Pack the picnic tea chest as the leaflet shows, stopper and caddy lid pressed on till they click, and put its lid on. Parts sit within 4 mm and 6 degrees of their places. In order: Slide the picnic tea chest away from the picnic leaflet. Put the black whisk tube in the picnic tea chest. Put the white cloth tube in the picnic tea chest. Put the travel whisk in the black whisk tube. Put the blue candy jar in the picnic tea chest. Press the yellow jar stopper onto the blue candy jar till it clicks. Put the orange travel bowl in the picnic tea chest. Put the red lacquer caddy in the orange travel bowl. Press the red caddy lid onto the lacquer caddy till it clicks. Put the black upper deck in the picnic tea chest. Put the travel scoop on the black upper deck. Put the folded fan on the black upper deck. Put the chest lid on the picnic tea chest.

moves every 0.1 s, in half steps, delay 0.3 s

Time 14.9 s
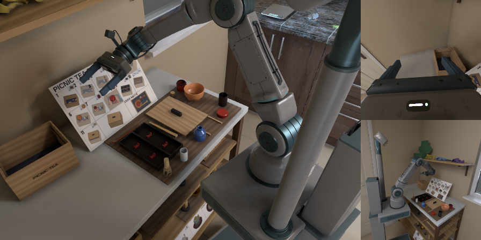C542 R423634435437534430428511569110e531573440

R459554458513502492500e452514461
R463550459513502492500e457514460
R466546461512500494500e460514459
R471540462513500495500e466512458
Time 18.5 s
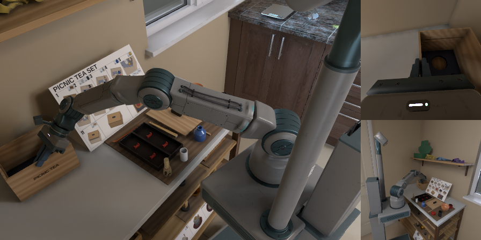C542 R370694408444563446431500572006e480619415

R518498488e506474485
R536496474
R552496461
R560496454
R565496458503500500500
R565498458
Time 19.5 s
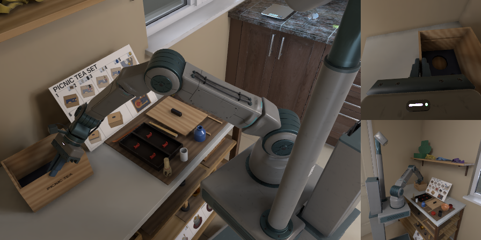C542 R387694395444563446431500573006e488601410

R571498470
R573498471e530462485
R571498472
R573500474
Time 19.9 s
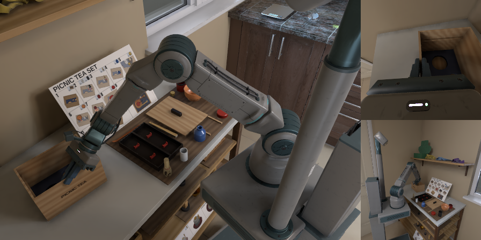C542 R402694387444563446431500572006e495591409

R575500477
R576500480
R574500482
R573502484
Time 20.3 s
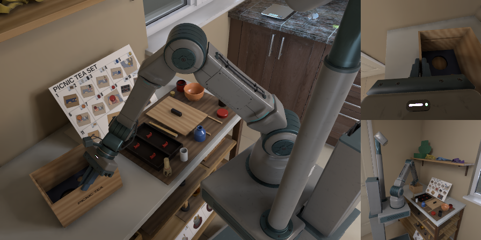C542 R418693381444563446431500572006e502583407

R563504488
R549508490503500500500
R525508496
R510508500
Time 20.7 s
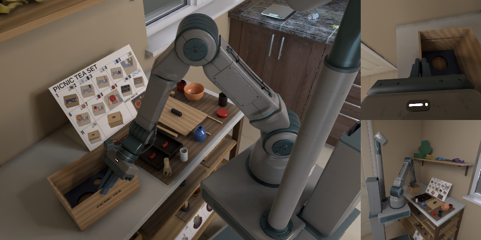C542 R434693377444562446431500572006e508577405

hold
hold
R502510501503500500530
hold
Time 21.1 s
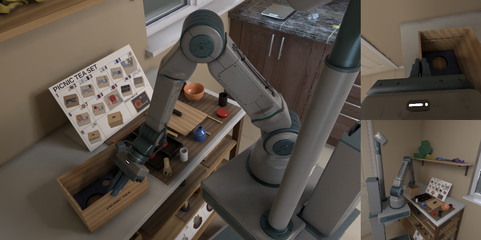C542 R441693376443562446431500572006e510575404

hold
R497500500
hold
hold
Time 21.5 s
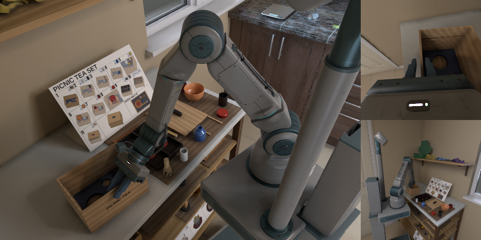C542 R441694376444563446431500572036e510575404

hold
R503472502500498500500
R510448510501498498500
R533454540505494493500
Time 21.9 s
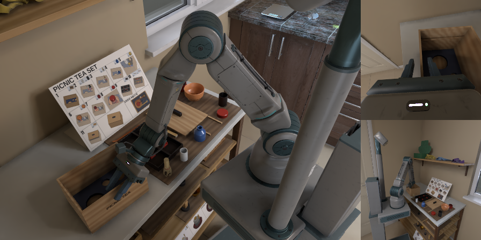C542 R441694376444563447431500572036e510575404

R553474570510490490500
R563488587511490488500
R566494589511490488503
R566500589511488488500
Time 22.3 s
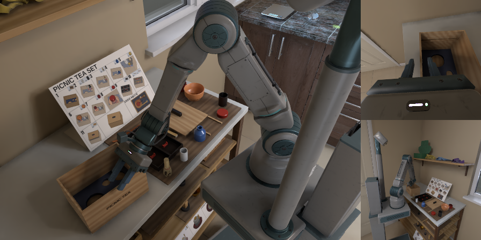C542 R446686381447566447429500570036e518570406

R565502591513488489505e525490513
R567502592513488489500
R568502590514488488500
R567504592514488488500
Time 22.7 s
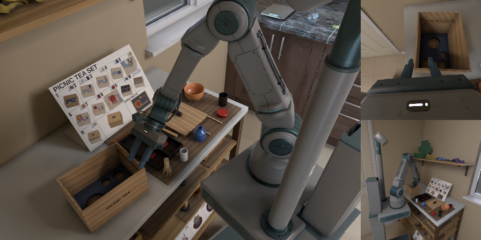C542 R459685401457574449423499564042e527565411

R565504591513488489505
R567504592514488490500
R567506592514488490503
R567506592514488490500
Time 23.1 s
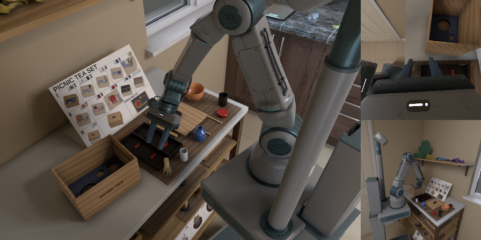C542 R473685421467582453418499557047e532564415

R566506594514490490500
R567506592514490490500
R565506591516488492505e494508518
R565506591516488492500
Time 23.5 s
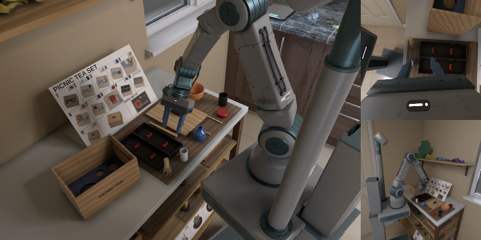C542 R488686441476588460413499549050e534564419

R565506591516488492500
R566506594516488492500
R566506594516490492504
R564506593517490493500
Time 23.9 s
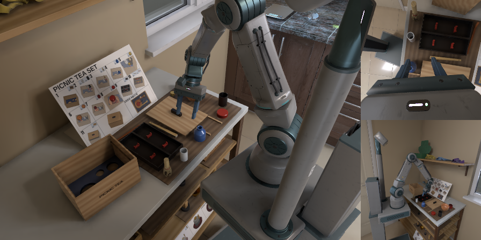C542 R502687461485593468409499542055e534565424

R564506593517488493500
R564506593516488494500
R564508593516490494500
R564508593516490494500
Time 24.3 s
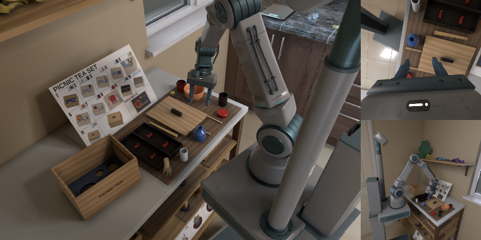C542 R516688482492597478406499534059e533568431

R563508591516488494500
R561508590516490494500
R559508586516490494500
R547510568513492495500
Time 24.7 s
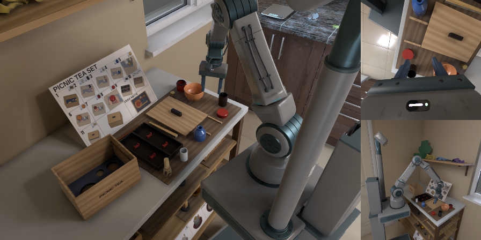C542 R530690502496599489403499525059e534572441

R532510548511494498500
R517506524
hold
hold
